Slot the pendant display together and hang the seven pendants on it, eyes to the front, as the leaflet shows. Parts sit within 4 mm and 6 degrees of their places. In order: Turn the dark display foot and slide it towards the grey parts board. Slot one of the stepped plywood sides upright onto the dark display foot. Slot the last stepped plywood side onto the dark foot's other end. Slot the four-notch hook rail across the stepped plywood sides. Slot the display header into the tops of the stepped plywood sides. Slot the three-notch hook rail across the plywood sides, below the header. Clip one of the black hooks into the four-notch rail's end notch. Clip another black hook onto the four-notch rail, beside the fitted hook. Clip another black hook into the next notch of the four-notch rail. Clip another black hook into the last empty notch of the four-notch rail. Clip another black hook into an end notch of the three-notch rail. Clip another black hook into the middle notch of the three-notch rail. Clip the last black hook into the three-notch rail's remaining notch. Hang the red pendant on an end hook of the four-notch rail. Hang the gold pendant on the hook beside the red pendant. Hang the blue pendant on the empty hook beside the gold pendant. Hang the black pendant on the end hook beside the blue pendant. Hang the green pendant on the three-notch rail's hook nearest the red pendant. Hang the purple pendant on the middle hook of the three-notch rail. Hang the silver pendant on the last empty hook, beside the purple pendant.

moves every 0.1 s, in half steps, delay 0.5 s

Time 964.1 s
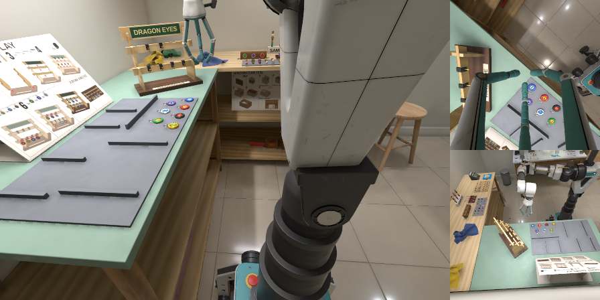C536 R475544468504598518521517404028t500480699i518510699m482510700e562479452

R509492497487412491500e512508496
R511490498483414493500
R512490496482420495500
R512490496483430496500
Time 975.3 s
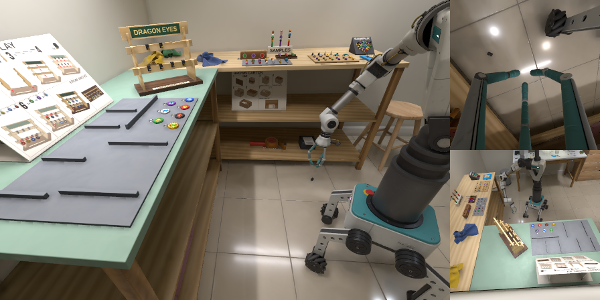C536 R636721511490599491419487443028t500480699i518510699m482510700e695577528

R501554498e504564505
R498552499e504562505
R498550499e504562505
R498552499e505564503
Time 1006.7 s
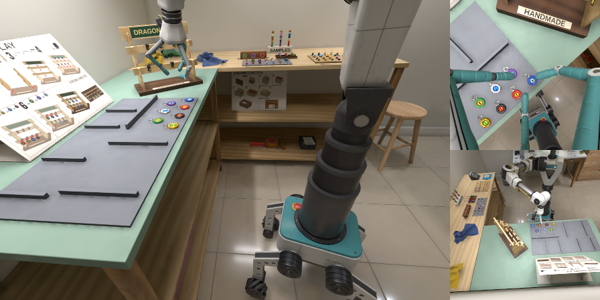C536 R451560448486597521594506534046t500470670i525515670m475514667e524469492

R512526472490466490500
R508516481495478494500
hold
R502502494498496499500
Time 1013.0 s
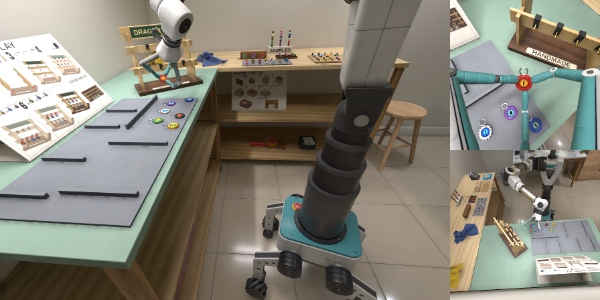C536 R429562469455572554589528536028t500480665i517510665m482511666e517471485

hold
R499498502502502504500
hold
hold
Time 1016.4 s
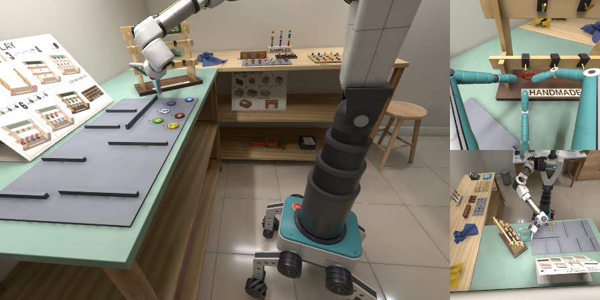C536 R413566490457545578586545522034t500476665i519511666m479512666e509484473

R516482470t500498502
Rt500498502i501500501
Ri501500501
R503496495t500499501
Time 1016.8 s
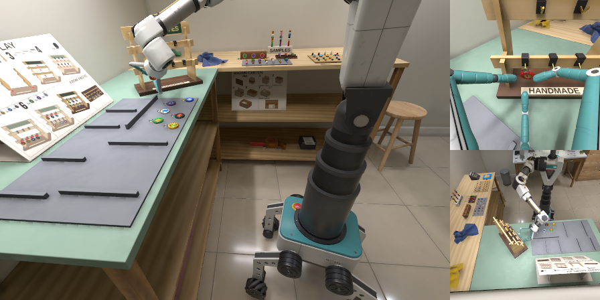C536 R415564487456545578586545522036t500476665i521513666m478512666e509482473

hold
hold
hold
Rm499500501
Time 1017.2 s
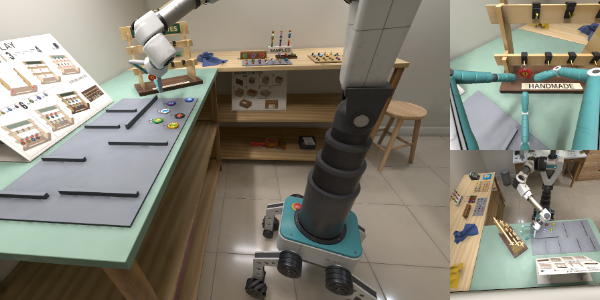C536 R417562483457545578586545522040t500474667i523513667m477513667e509480472

hold
hold
hold
hold
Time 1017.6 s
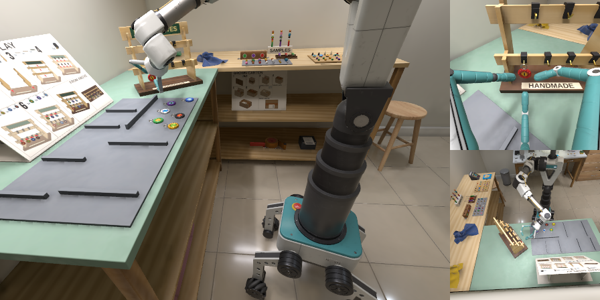C536 R417562483457545578586545522040t500473668i523513667m477513667e509480472

hold
hold
R495510507502494501500t500504500i497498500m503498500
R490522518504488501500t500509500i493496500m508496500
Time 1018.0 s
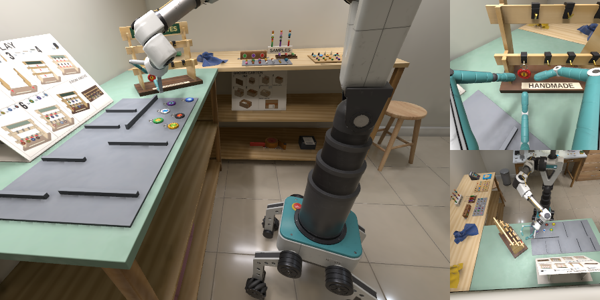C536 R417562483457545578586545522041t500473668i523513667m477513668e509480472

R488530525504484501500t500512500i490494500m511494500
R488530525504484501500t500503498i496498499m504498498
R493522517t500511493i487493493m513493492
R496512509t500502500i497498500m502499500
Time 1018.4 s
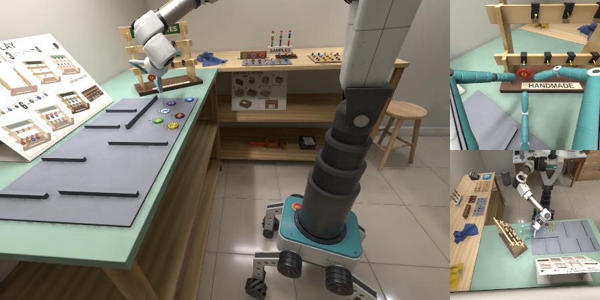C536 R417562483456545578586545523039t500474668i522513667m477513668e509480472

R494502508t500507498i492495497m508495497
R492498512t500497504i504502504m496502504
R490498515e500504500
R491498513e500504500
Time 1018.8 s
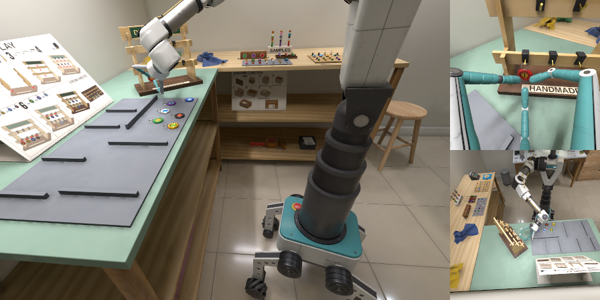C536 R414567487450543575584545530015t500485665i512507665m488507665e510483475

R490496510e500504500
R493496507e502502501
R498496503e500502500
R505498496e500502500
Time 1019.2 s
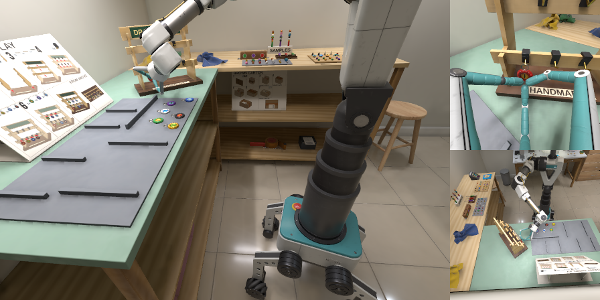C536 R413567489449543575584545531012t500487667i510506667m490506667e510483475

R509496487e498500496
R515496479t500497500i503502500m497501500
R518496474t500492500i507504500m493504500
R520498470t500487500i511507500m488507500
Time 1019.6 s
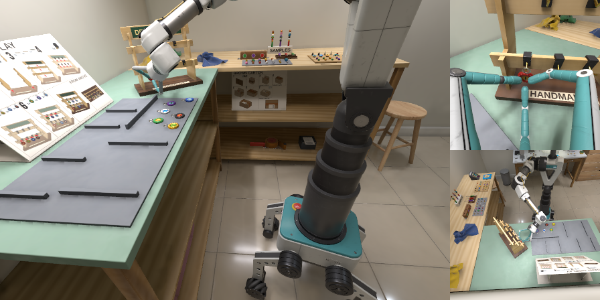C536 R411567491449543575584545531014t500486667i512507667m488507667e510483475

R519498472t500488500i511506500m489506500
R516498472i507504500
R512496479
hold
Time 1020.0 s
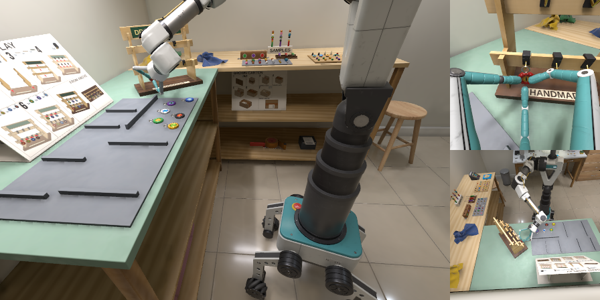C536 R413567488449543575584545531022t500482668i515509667m485508667e510482475

hold
hold
hold
hold
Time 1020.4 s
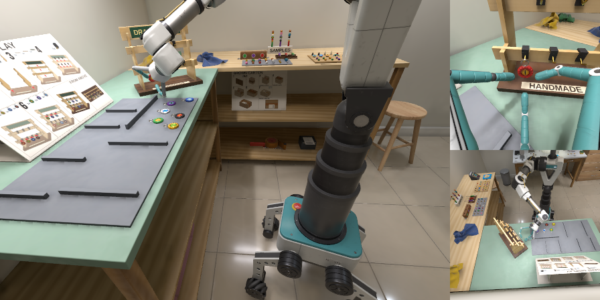C536 R416567485449543575584545531046t500471668i526515668m474514667e510482474

hold
hold
hold
hold
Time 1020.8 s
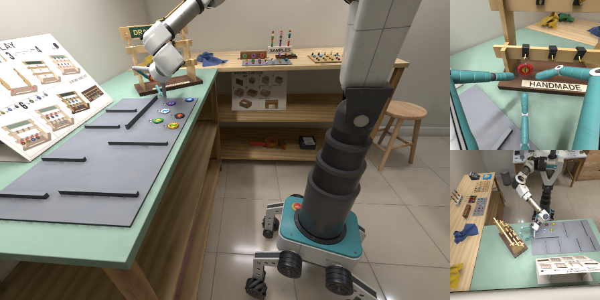C536 R416567484449543575584545531046t500471668i526515668m474514667e509482474

hold
hold
R501498498t500501500m501500500
R497498505t500506500i495497500m505497500
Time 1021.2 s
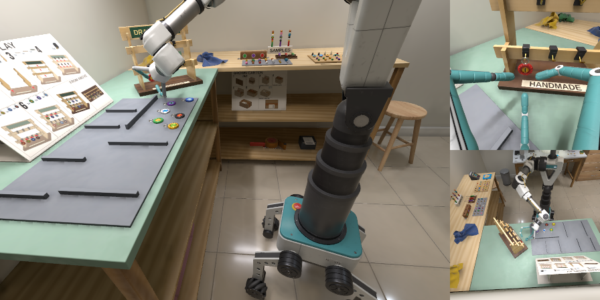C536 R416567484449543575584545531046t500471668i526515668m474514667e509482474

R492498512500502500500t500512500i490494500m510495500
R489498517500504500500t500512500i490494500m510494500
R489498517500504500500t500501500i499499500m501500500
R490498510t500507496i492495496m508495496
R494496505t500503500i498499500m502499500
R494496508t500504501i496498501m503498501
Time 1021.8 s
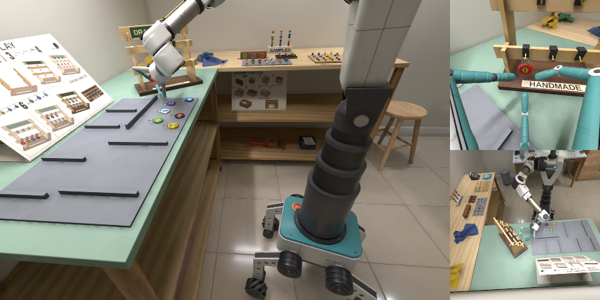C536 R415567485449543575584545531034t500477668i521512668m479512667e509482474

R492496512t500505498i493496498m507496498
R492496516t500514491i482490489m518490489
R491498513t500498501i501501501m499501501
R492496512t500493505
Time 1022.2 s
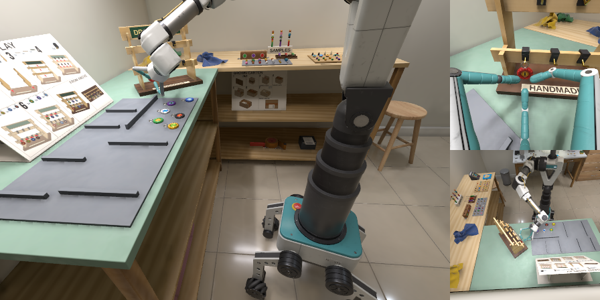C536 R414568487451543576584545529015t500486666i512507666m488507665e509483474

R494496508
R498496503
R503498495
R509498487
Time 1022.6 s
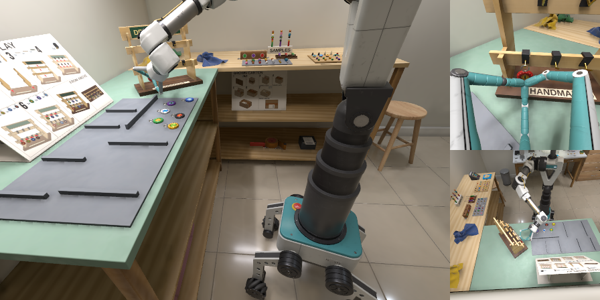C536 R412567490451543576584545529000t500493663i506502663m494503663e509483474

R515498479t500497500i503502500m498501500
R516496472t500492500i508504500m493504500
R517496471t500487500i512507500m488507500
R519496469t500488500i511506500m489506500
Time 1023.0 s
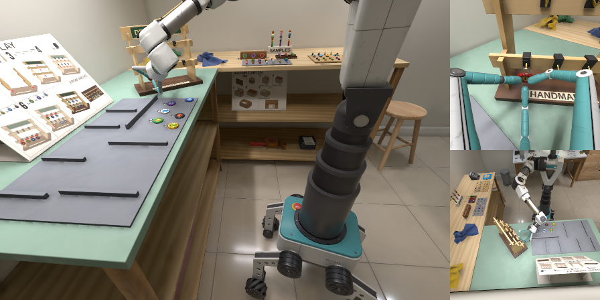C536 R412567491451543576584545529014t500486668i511507667m488507667e509484474

R516496472
R514496480
hold
R505498493
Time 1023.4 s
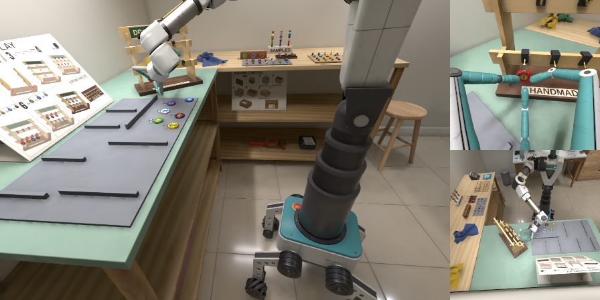C536 R414567487451543576584545529032t500477668i519511667m481511667e509483474

hold
hold
hold
hold
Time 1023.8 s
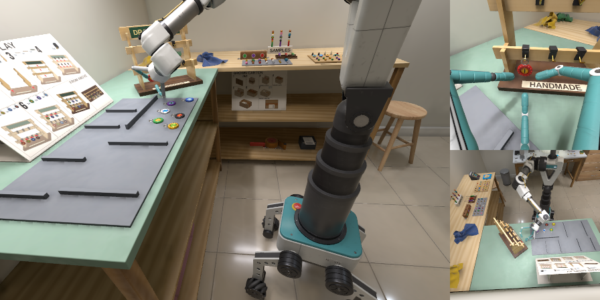C536 R416567484451543576584545529046t500470668i526515667m475514667e509482473

hold
hold
hold
hold
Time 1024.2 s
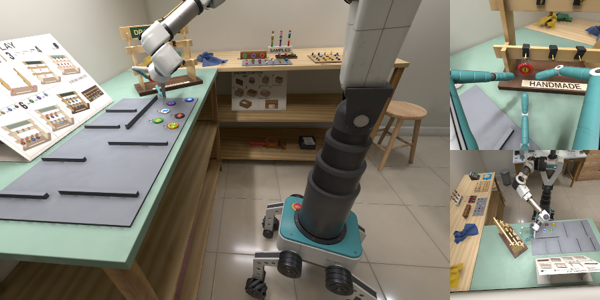C536 R416567484451543576584545529046t500470668i526515667m475515667e509483473

hold
hold
hold
R508490491497500493500
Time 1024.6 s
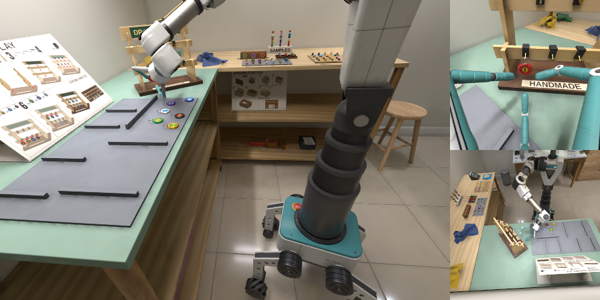C536 R416567484451543576584545529046t500470668i526515667m475515667e509483473

R515482481495496487500
R526472465487492477500
R537468443482488466500
R548470409475482454500
R557476377471478446500
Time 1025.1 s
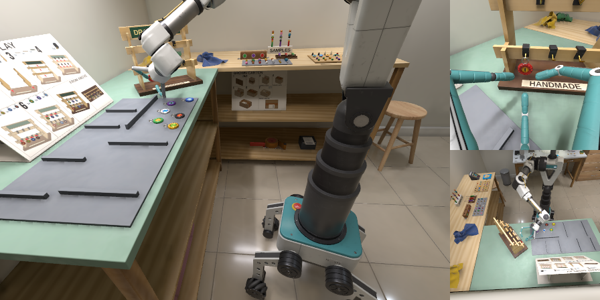C536 R416567484451543576584545529046t500470668i526515667m475515667e509482473

R563486351466472443500
R567496335465468442500
R567504328462464442500
R568510326461460444500e488512482
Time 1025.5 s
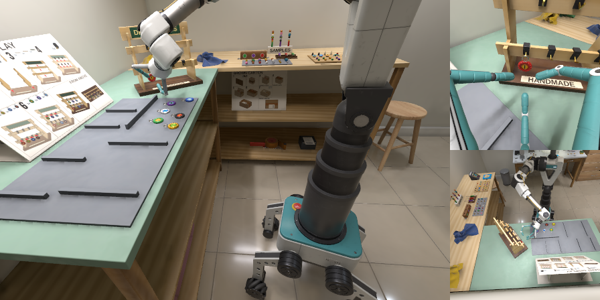C536 R420565478454554571588536530046t500470668i526515667m475515667e511476476

R568516326460458449500
R567518328459456450500
R568518333457454454500
R565518341457454456500
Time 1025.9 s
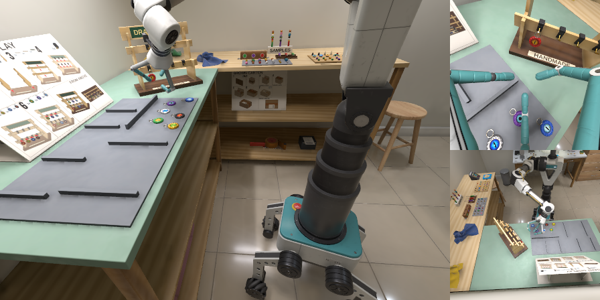C536 R430565455465577553591514539046t500470668i526515667m475515667e512473476

R557516362462458464500
R548514383467464470500
R536510411473472479500
R527508436481482485500
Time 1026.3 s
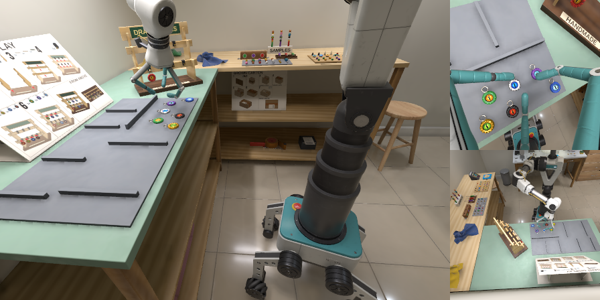C536 R442569427480594529582500558046t500470668i526515667m475515667e509477472

R516504462488490492500
hold
hold
hold
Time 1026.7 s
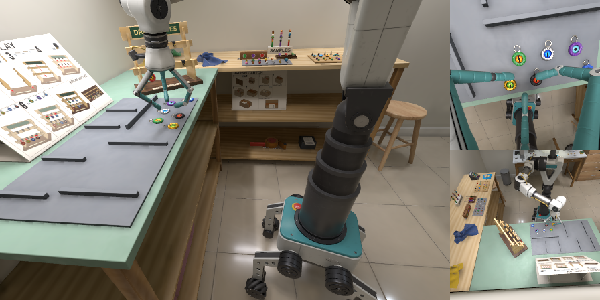C536 R452572404495600507567498575046t500470668i526515667m475515667e507485469

hold
hold
hold
hold
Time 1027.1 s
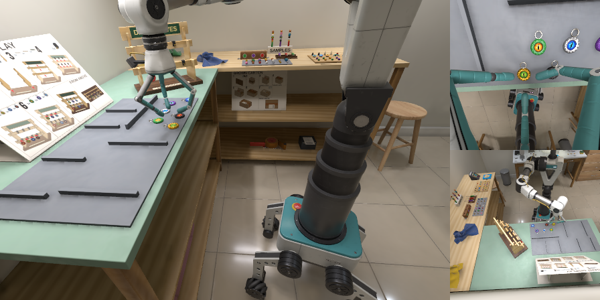C536 R454573398500600500562500579046t500470668i526515667m475515667e507487468

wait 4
R501500498
hold
hold
R502512497500494500500
R502528497500490500500
R502544497500486500500
R501552496500486500500
R501548496500488500500
R501538496500492500500
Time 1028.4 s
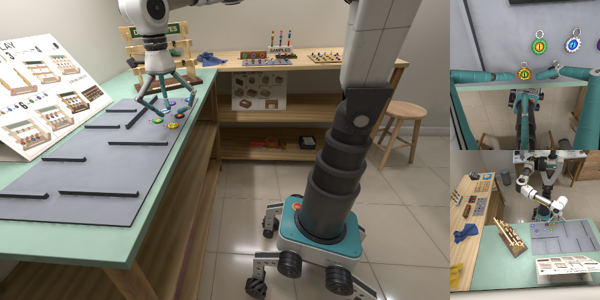C536 R454573398500600500561500579046t500470668i526515667m475515667e507487469

R502530497
R502522497
R501516498500498500500
R501508498
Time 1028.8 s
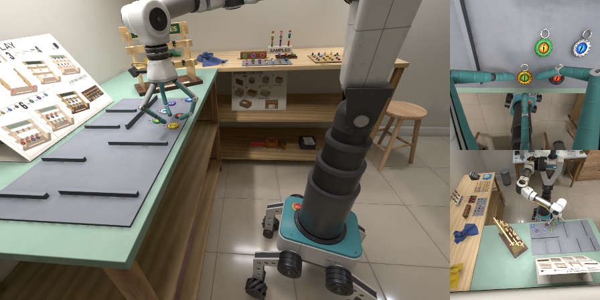C536 R454581398500600500556500583046t500470668i526515667m475515667e506492468

hold
Rt500503500i498499500m502499500
Rt500508500i493496500m507496500
Rt500504500i497498500m503499500
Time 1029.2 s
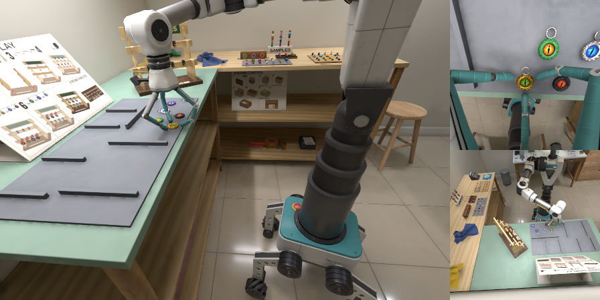C536 R454585397500600500554500584046t500470668i526515667m475515667e506494467

Rt500506497i492495496m508495496
Rt500515492i482490490m518490490
Rt500521488i476486485m524486485
Rt500515492i480489489m520489489
R501496498t500515492i479488489m521488489
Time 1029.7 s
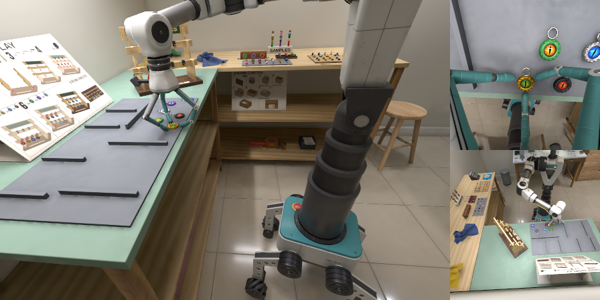C536 R454585397500600499553500585036t500476667i522512667m479512667e506494467

R501488498t500516491i480487488m520487488
R501472498t500517491i479486488m521486488
R501454498i478486487m521486487
R502444497t500518490i478486486m522486486
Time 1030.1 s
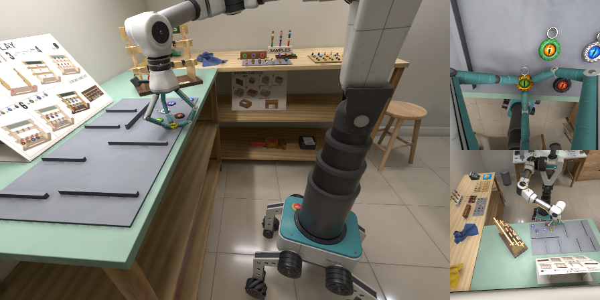C536 R454585397500600500554500584028t500480664i518511665m482511665e506494467

R502446497t500519489i477485485m522485485
R501462496
hold
hold
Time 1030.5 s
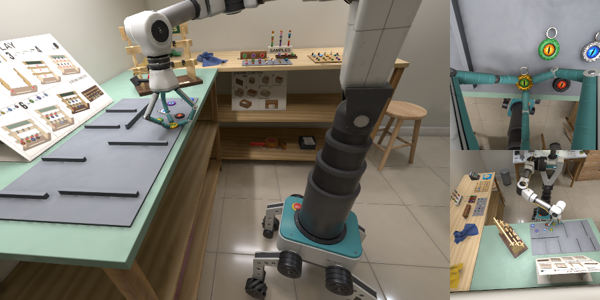C536 R454583397500600500554500584028t500480665i518511665m483511665e506493468

R501496498
hold
hold
R498490511505506503500t500516492i480487488m519487488
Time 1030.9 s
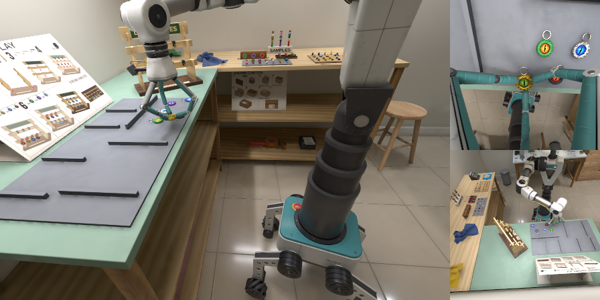C536 R454576397500600500554500584028t500480665i518511665m483511665e507489468

R492480526507512507500t500514493i483488490m517488490
R485470550515520513500t500513494i484489491m515489491
R480464571521528519500t500512495i486490492m514490492
R471462599528538526500t500511495m513491493
R465464622532546534500i487491493
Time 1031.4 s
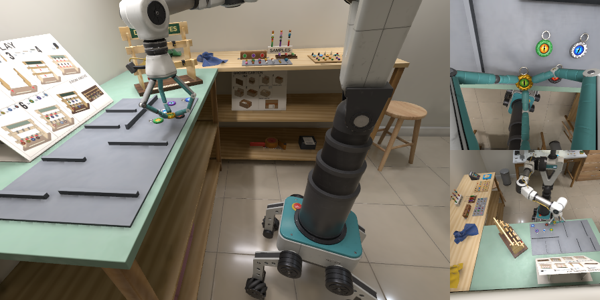C536 R454576397500600500554500584028t500480665i518511665m483511665e507489468

R460468644538554540500t500511495i488491493m512492493
R458472658539556546500
R457478667541558550500t500510495i488492493m511492494e520454524
R456480671539556553500e520462524
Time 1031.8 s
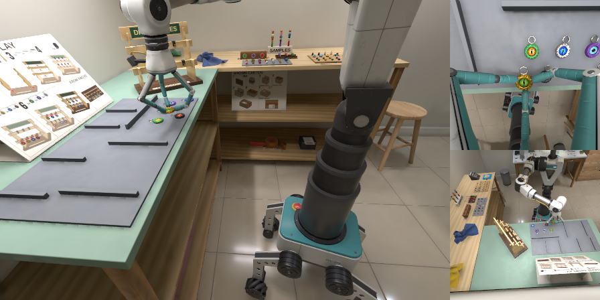C536 R451572406494599508563498578028t500479665i518510666m483510666e508483472

R455484673537554556500i489492494
R456486675535550558500
R461488672534546557500
R463488664531540555500m510492494
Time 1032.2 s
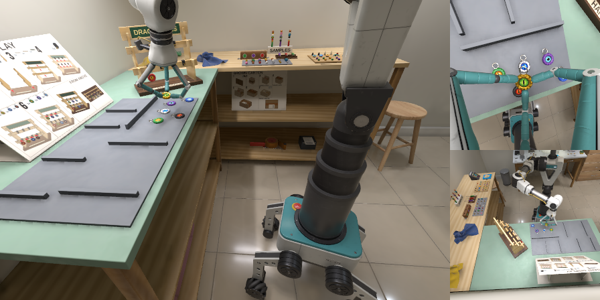C536 R444567430478593530582500557028t500479666i518510666m483510666e512475477

R469488646527534550500
R473490622521526543500
R481492591516518533500
R488494564513512523500
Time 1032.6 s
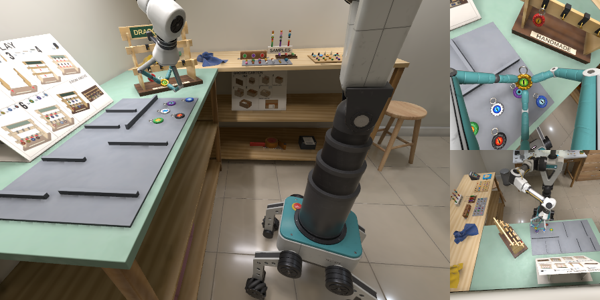C536 R436564459466576555593518533028t500479666i518510666m483510666e515471480

R495496535507508514500
R497496515504504508500
hold
hold
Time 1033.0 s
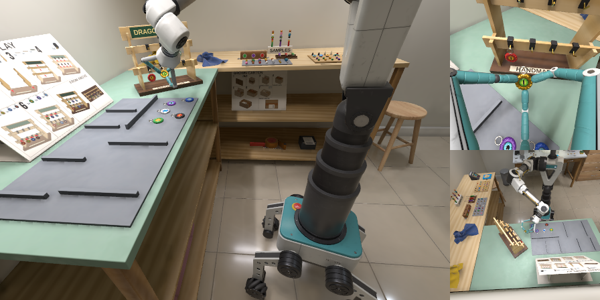C536 R430561483459558571590539520028t500479666i518510666m483510666e516473484

hold
hold
hold
hold
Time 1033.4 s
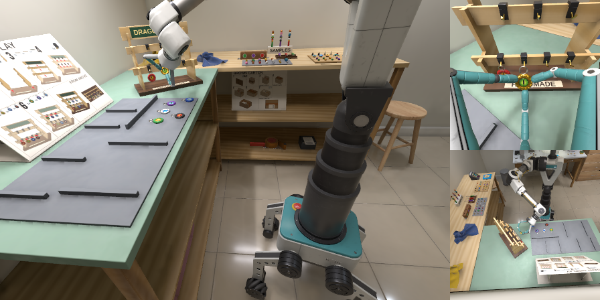C536 R429560489458551575587545518028t500479666i518510666m483510666e516474484

hold
R496508509503500502500
R489520519508500503500
R486528527511500505500
R486528527511500505500
R490526522511500505500
R490520518508500506500
Ri490491494m510491494
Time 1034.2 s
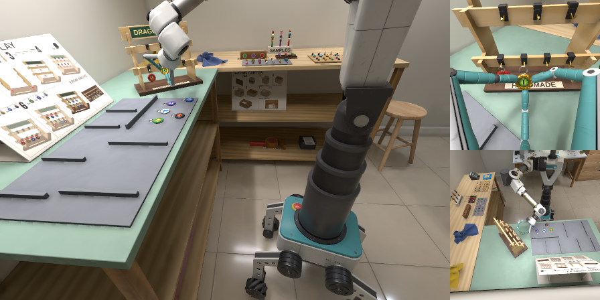C536 R428561490458550575587546518028t500479666i518510666m483510666e516475484

R498506503
hold
hold
hold
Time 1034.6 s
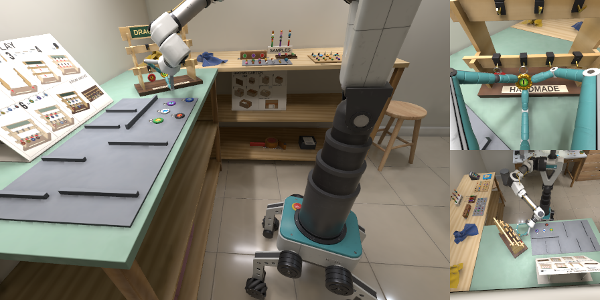C536 R426565495457545578586547521028t500479666i518510666m483510666e514480482

hold
R500496500t500509496i491494495m509494496
R500494500t500504498i496497498m504498498
Rt500499500i500500501m500500501
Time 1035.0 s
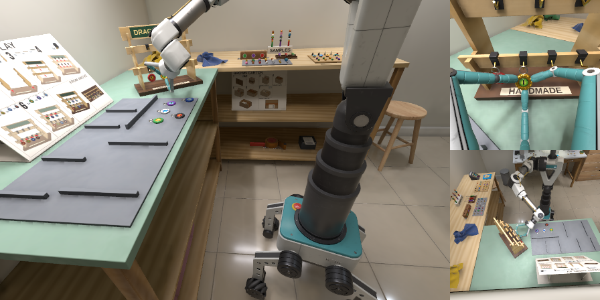C536 R425567496456543579585548521028t500478666i518509666m482509666e514481482

R499492502i501500500m499501500
Rt500498500i502501500m498501500
Rt500497500i503501500m497501499
Ri504501500m498501500
